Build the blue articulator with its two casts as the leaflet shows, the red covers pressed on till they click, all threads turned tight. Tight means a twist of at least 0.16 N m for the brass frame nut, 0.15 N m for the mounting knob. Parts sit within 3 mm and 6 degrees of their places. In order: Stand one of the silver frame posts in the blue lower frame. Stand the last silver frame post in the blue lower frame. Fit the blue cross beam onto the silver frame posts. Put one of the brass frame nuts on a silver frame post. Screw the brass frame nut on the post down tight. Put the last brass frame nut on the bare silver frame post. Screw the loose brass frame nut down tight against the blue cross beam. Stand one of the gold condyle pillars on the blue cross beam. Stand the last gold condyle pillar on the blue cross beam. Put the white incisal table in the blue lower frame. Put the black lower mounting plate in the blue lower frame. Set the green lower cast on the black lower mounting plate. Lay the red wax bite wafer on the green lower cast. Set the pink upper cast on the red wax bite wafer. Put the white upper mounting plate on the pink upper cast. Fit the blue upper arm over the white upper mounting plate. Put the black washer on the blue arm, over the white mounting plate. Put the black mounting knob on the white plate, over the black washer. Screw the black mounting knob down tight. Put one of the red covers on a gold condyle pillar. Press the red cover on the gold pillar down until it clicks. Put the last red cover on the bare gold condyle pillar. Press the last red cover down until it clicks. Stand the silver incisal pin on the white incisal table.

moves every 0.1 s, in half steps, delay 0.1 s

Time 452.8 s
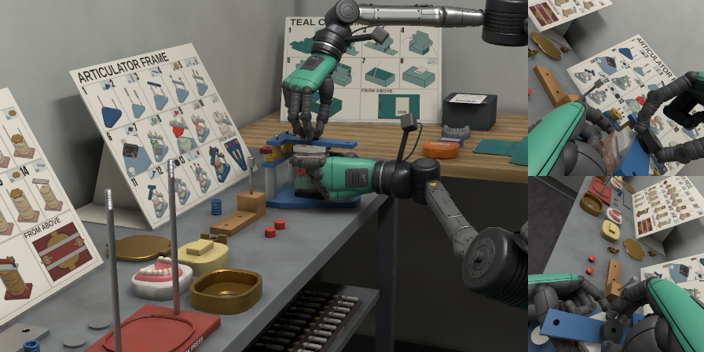C515 R522585639501600501420502440021t514529624i524565625m506565625r491540560l479540554e621536674 L522597637452501587587500548043t514492624i514414625m506455563r490457556l478458551e582609526

R500500500500592504500t502510497m500494498l500501498e520454502
R500498500500592502500i499495499r500501498l500501498 Lt504481499
R500498498500596502500t502510498r500501498
R498498498502600502500t502512497i499494498e465462467
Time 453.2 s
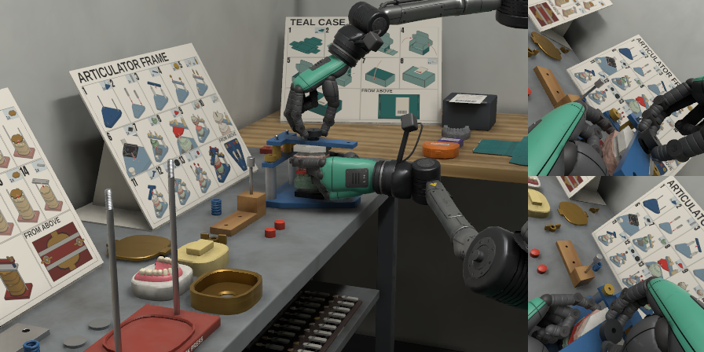C515 R522585638501600499400501502022t514528624i524565625m506565626r490541557l478542552e623527673 L522597637452501587587500548043t514492624i514414625m506455563r490457556l478458551e582609526

R498498500502604502500r500501499
R500498500502606502500r500501499e438470445
R500498500502606500500
R500498500502606500500t503513496i498493498m500493497
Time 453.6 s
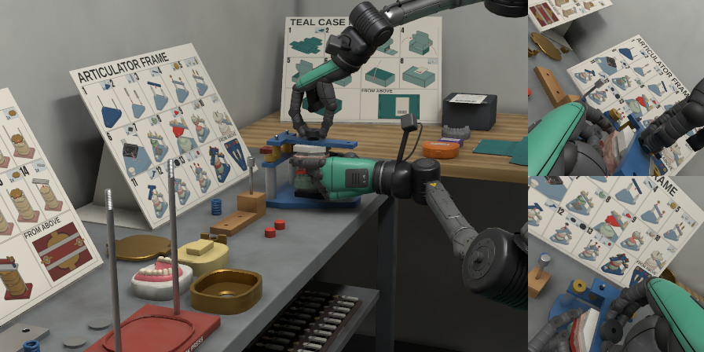C515 R522585639500600499428500569022t514528624i524565625m506565625r490542556l478542551e612521662 L522597637451501587587500549043t514492624i514414625m506455563r490457556l478458551e582608526

R500502498502606500500e428506426
R498498498502606500500t503514496
R500498498500606498500t502516496i499492498m500492497e437520418
R500498498500604498500t502518495i499491498
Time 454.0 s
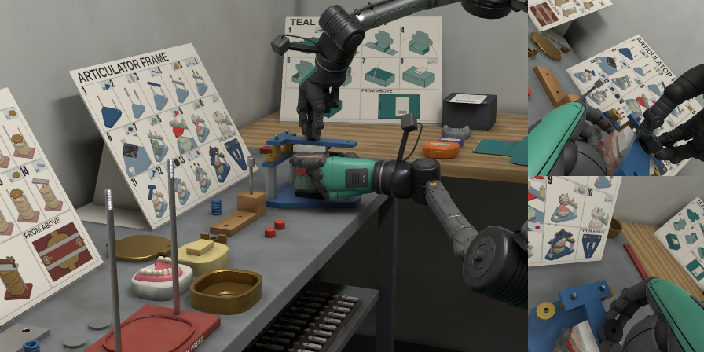C515 R522585639500600500495500600022t515528624i524565625m506564625r490543556l478542551e598524647 L522597637451501587587500549043t515492624i514414625m506455563r490457556l478458551e582609526

R500498498502604500500
R500500498502596500500
R502502498500574498500t503516496i498492498e467534415
R502500498500546500500t503515496i498493498m500493497
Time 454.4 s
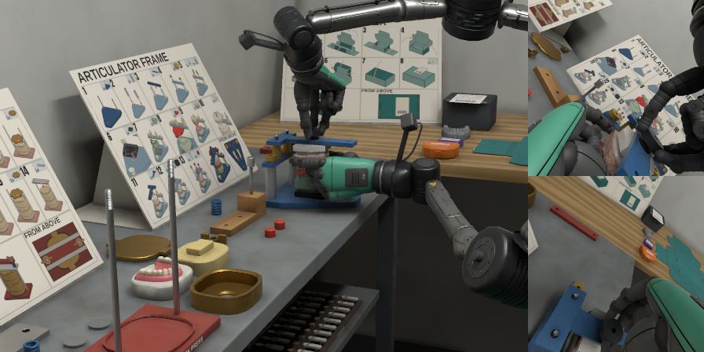C515 R521585639500600500561500579021t514528624i524565625m506564625r490543556l478542551e588533629 L522597637451501587587500549043t514492624i514414625m506455563r490457556l478458551e582609526

R500496500500522502500t503514497
Rt502513497m500494498
Ri499493498
Rt502512497i499494498
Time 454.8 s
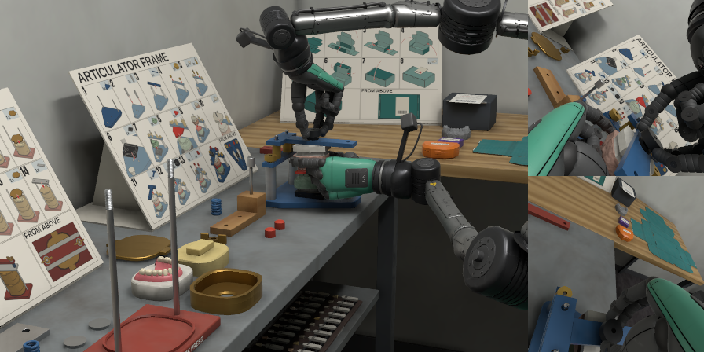C515 R522585639500600500572500569022t515528624i524565625m506564625r490543556l478542551e587534625 L522597637451501587587500549043t515492624i514414625m506455563r490457556l478458551e582609526

Rt501507498i499496499m500496499
R502498498500498500500t500501500i500499500m500499500
Rt500499500i500501500m500501500
R500496500500498500500t500499500i500501500m500501500
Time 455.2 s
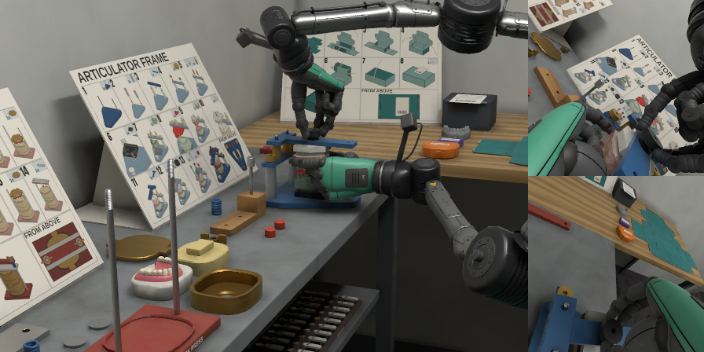C515 R522585639500600500572500570024t515526624i524566626m506565626r490543556l478542551e587534626 L522597637451501587587500549043t515492624i514414625m506455563r490457556l478458551e582609526

R500498500500496500500t500498500i500502500m500502500
R502498498500490500500t500498500i500503500m500503500
R502498498500476500500t500495500i500506500m500507499r500499502l500499502
R500498500500446500500m500505500r500499503l500498503
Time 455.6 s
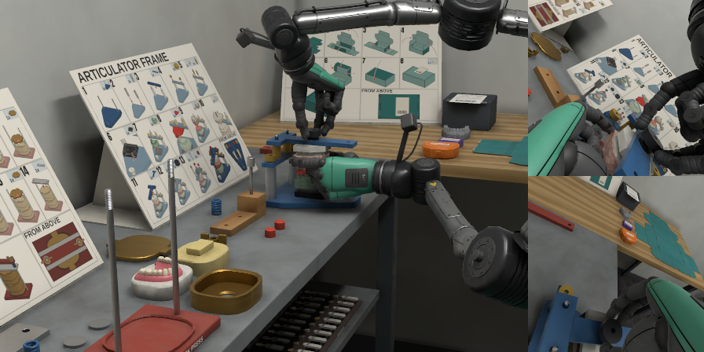C515 R522585638500600500565500576030t514524624i524569626m506569625r490542556l478542551e588531629 L522597637451501587587500549043t515492624i514414625m506455563r490457556l478458551e582609526

R500500502500420500500i500503500r500498508l501498506
R502500500500406500500t501499500r500499506l500499504
R502498498500400500500l500500503
R502498498500398498500r500500502l500500502e558460571
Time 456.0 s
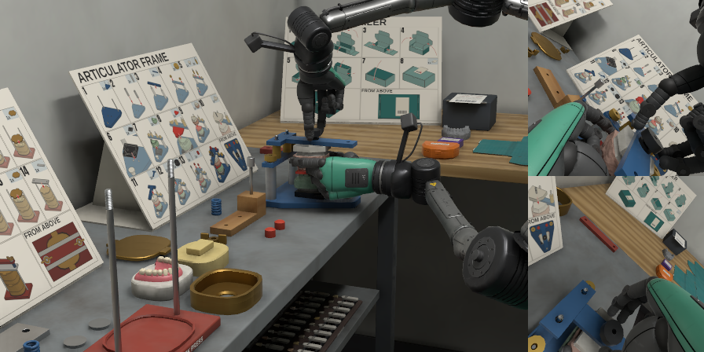C515 R522585639500600500517500599036t515521624i524572626m506572626r490540563l478540557e595524641 L522597637451501587587500549043t515492624i514414625m506455563r490457556l478458551e582609526

R502498498500396498500m501500500r500500502
R502498498500396500500
R502500500500396500500r500500502l500500501e566496570
R502500500500398500500
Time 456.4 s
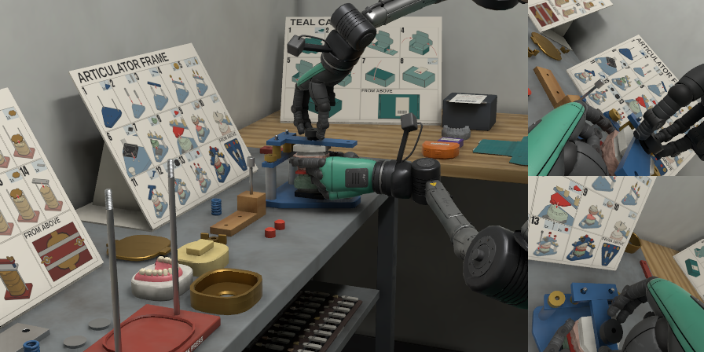C515 R522585638500600501437500578036t515521624i524572626m507572626r490540565l478540558e611518660 L522597637452501587587500548043t515492624i514414625m506455563r490457556l478458551e582608526

R502500500500398498500
R502500500498398498500l501499501e558526553
R500500502498398498500
R500500502498402500500
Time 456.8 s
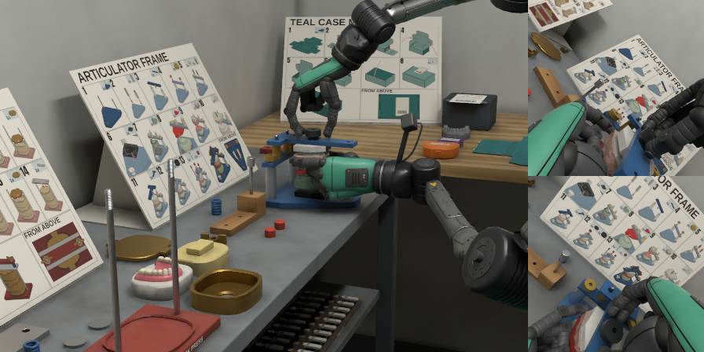C515 R522585638501600501401501515036t515521624i524572626m507572626r490540566l479539560e622523670 L522597637451501587587500549043t515492624i514414625m506455563r490457556l478458551e581609526

R500498502498406500500
R500500502498410500500
R498500502498410498500e482572504
R498502500498420498500 Lt501481499
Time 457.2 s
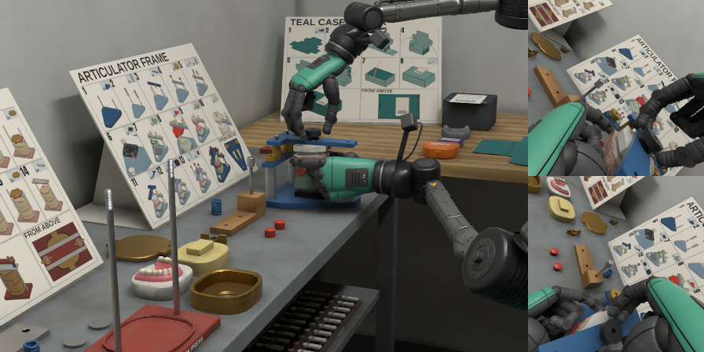C515 R522584638500600502413501451036t515521624i524572626m507572626r490540566l479539560e622534674 L522597637451501587587500549043t515492624i514414625m506455563r490457556l478458551e581609526

R500502500496438498500
R502500500498460500500
hold
R502500498500496500500
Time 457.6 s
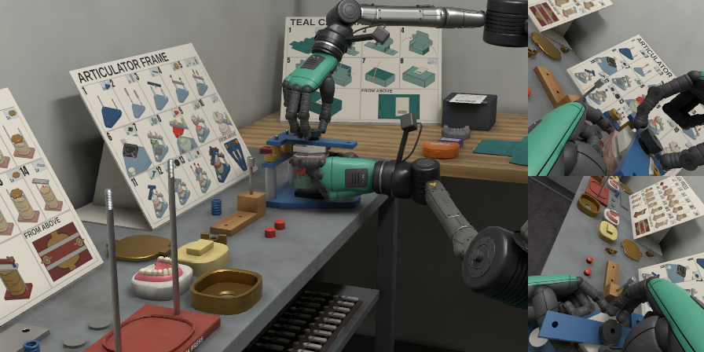C515 R522585639500600500432500426036t515521624i524572626m507572626r490540566l479539560e618540672 L522597637451501587587500549043t513492624i514414625m506455563r490457556l478458551e582609526

hold
hold
Rt500505500i500494500m500494500 Lt503481499
hold
R500498500500502500500t500505500i500494500m500494500
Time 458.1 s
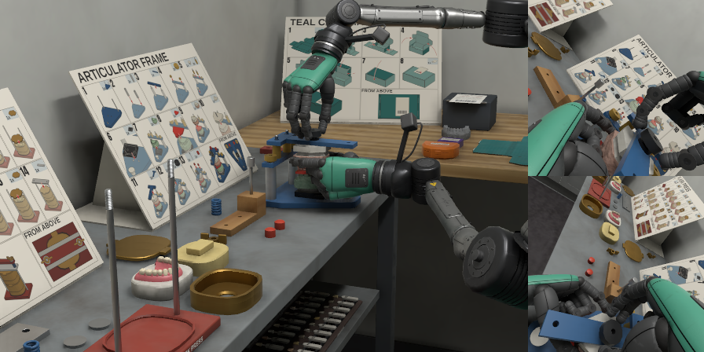C515 R522585638500600500432500426029t515524624i524568626m507568626r490540566l479539560e618540672 L522597637451501587587500549043t513492624i514414625m506455563r490457556l478458551e582609526

R500498500500504500500t500504500i500496500m500496500
R502498498500506500500t500504500
R502500498500508500500t500505499i499497499m499496499
R500500500500522500500t501516495i499492497m499492496r500500497l500500498
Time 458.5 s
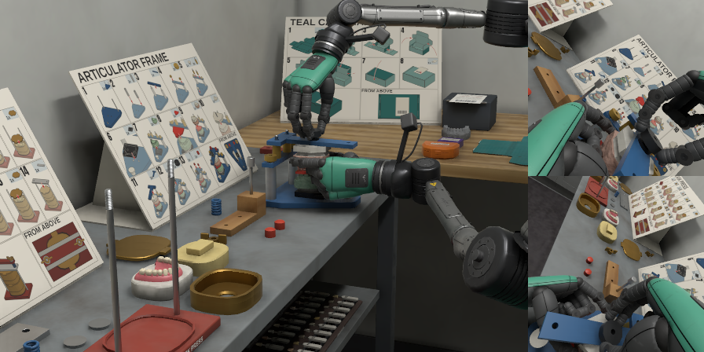C515 R522585638500600500429500429024t515526625i524565626m507566626r490540566l479539560e618540672 L522597637451501587587500549043t514492624i514414625m506455563r490457556l478458551e582609526

R500500500500538500500t502521493i498490497m499489495
R502498500502562502500t502518495i499492498m500491496l501500497
R502498500502582502500i499492498m500490497r500500497l501501497
R502498500500594502500m500491497
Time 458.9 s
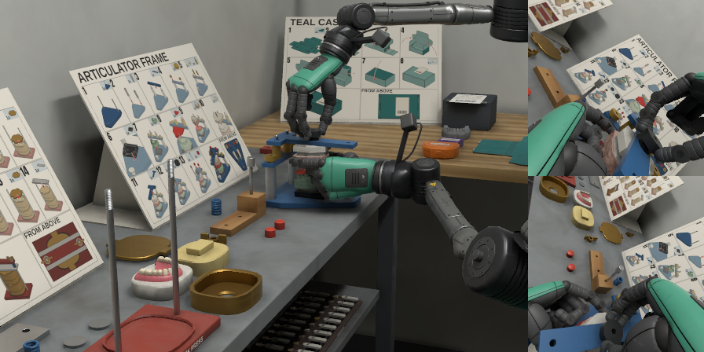C515 R522585638500600501407501463021t515528624i524564625m506565625r490540563l479539557e623536675 L522597637452501587587500548043t514492624i514414625m506455563r490457556l478458551e582609526

R500498498498596502500t502515496r500500497l500500498e497456490
R500500498500598502500t502514496i498493498m500492497r500500497l500500498 Lt504481499
R500500498500604500500t502512497i498494498l500500498
R500500498500608500500t502511497m500493497r499500497l500501498e446470455
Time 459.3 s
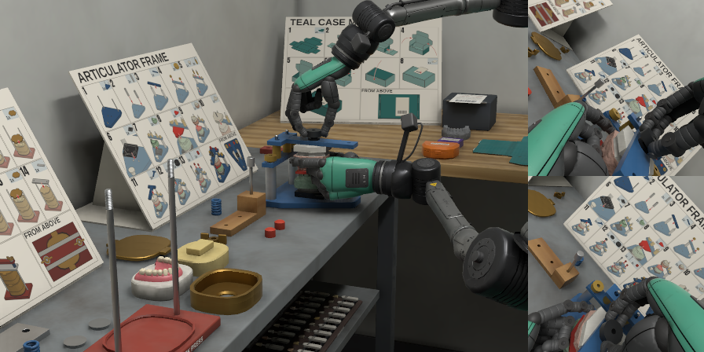C515 R522585638500600499405500532021t515528624i524564625m507565626r491540559l479540554e620528671 L522597637452501587587500548043t514492625i514414625m506455563r490457556l478458551e582609526

R500500500502610500500i499495499r499501498l500501498
R502498498502600500500
R502500498502576500500t503512497r500501499l500501499e448494451
R502500498500546500500t504512497i499494498r500501499l500501499
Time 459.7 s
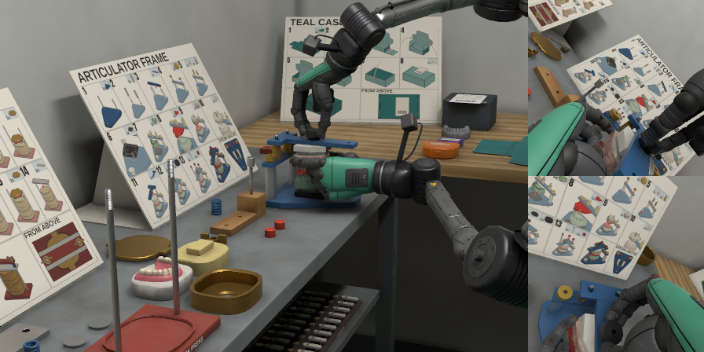C515 R522585638500600500447500584022t513528624i524564625m507565625r490541557l479541552e609525661 L522597637452501588588500548043t514492625i514414626m506455563r490457556l478458551e582608526

R502498500500520498500
R502498500500506498500
R502498500500500500500t506512498r500501499
hold
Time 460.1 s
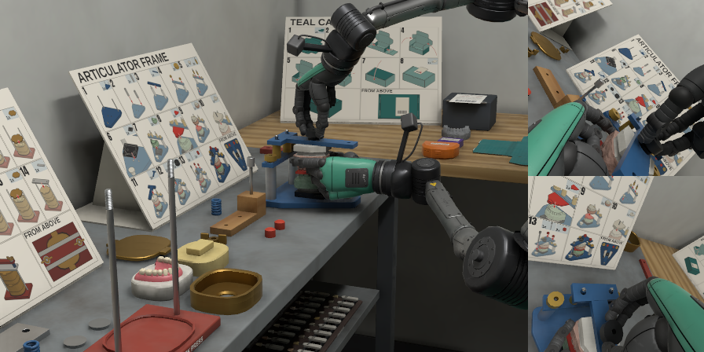C515 R522585639500600500454500589022t513528624i524564625m507565625r490542557l478541551e607525659 L522597637452501588588500548043t514492625i514414626m506455563r490457556l478458551e582609526

hold
hold
hold
R500500498500504500500t507511497m499493498r500501500
R502500498500508500500t507518494i498491497m499490496
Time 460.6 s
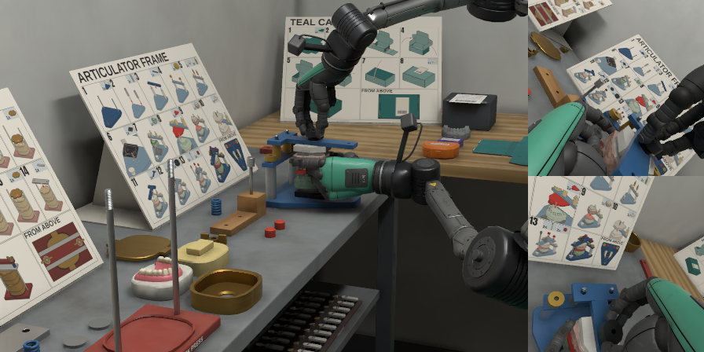C515 R522585638500600500454500589022t513527624i525564625m507565625r490543556l478541551e607525659 L522597637452501588588500548043t514492625i514414626m506455563r490457556l478458551e582609526

R502500498500518500500t508526491i497487496m499486495
R502502498500528500500t507527490i497486495m499486494
R500502498500536500500t507528489i497484495m499485494
R500502498500536500500
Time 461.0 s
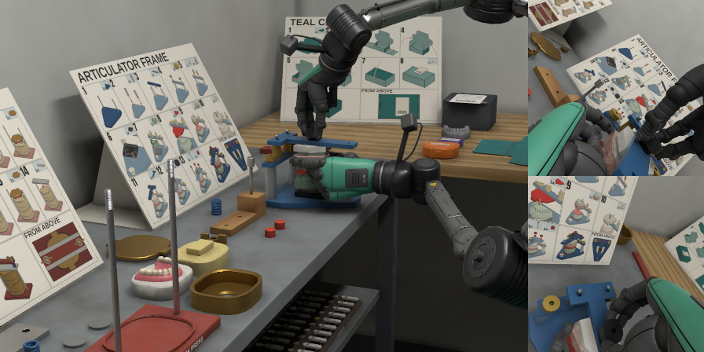C515 R522585638500600500471500596020t514529624i524564625m505564625r490543556l478541551e604526656 L522597637452501588588500548043t514492625i514414626m506455563r490457556l478458551e582609526

R502502500500524500500t507527490
R502502500t508526491i497486495
Rt508525491m500486494
Rt508523492i497487496m500487495
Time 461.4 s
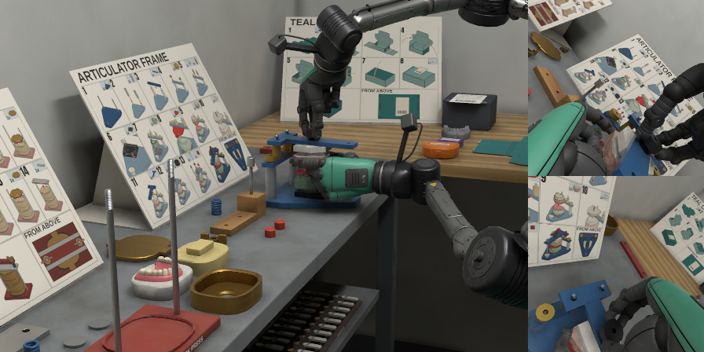C515 R522585638499600500481500598020t514529624i525563625m505564625r490543556l478541551e602526654 L522597637452501588588500548043t514492625i514414626m506455563r490457556l478458551e582609526

R502502500500496500500t506517495i497490497m500490496
R500502500500472500500t502506499i499497499m500497499e517492517
R500500500500448498500t500499500i500501500m500501500
R502498500500454498500 L502498500
R502498500500472500500t499499500i500502500m500502500
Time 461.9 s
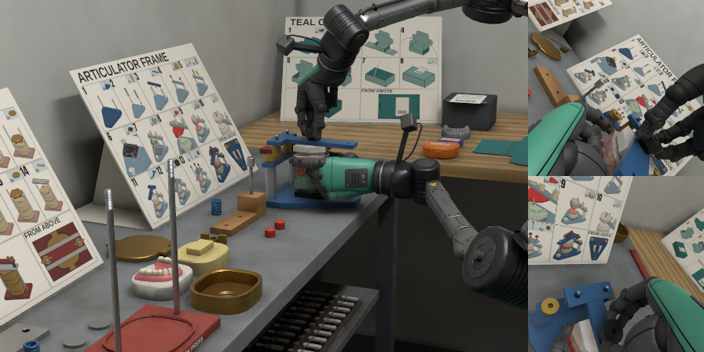C515 R522585638500600500459500591023t515527624i525565626m505565625r490543556l478541551e606525659 L522597637452501588588500548043t514492625i514414625m506455563r490457556l478458551e582608526

Rt499498500i500502500m500503500
Rt499495500i500506500m500506500r500499501l500499501
Rt499492500i500508500m501509500r500500503l500499504
Rt500494500i499507500m501506500r500498506l500499503
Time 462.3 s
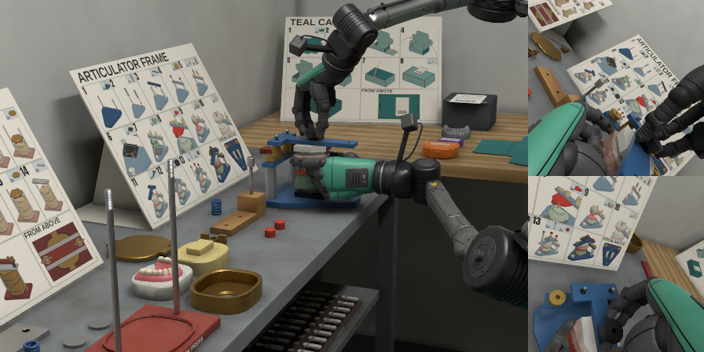C515 R522585638500600500452500588031t514524624i525569626m505570625r490543557l478541552e607525660 L522597637451501587587500549043t514492625i514414626m506455563r490457556l478458551e582608526

Rr500499503l501499506
Ri499501500r500497504
Rt501500500r500498504l501499504
Rl500500502
